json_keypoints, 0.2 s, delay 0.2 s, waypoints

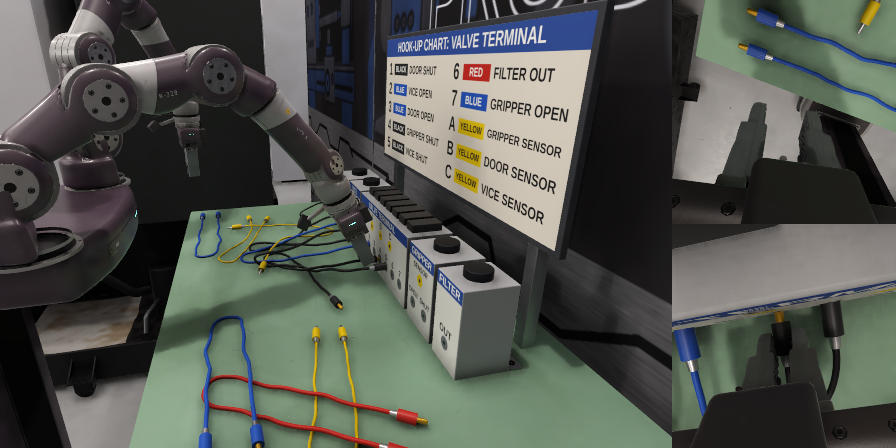R 616 -22 48, 40 -1 -92, -3 -100 0, 14. L 246 426 163, 0 1 -100, 18 -98 -1, 30. Base. Camera 345 -841 448, 23 91 -35, 97 -25 -1
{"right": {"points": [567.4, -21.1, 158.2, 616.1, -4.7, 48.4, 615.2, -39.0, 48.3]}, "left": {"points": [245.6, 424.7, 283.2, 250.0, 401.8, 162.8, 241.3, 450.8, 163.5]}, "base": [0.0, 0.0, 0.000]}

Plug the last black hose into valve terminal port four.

{"right": {"points": [578.6, -20.8, 157.6, 627.3, -12.0, 47.9, 626.7, -32.0, 47.8]}, "left": {"points": [245.9, 424.6, 283.1, 250.3, 401.9, 162.7, 241.6, 450.8, 163.4]}, "base": [0.4, 0.0, -0.001]}
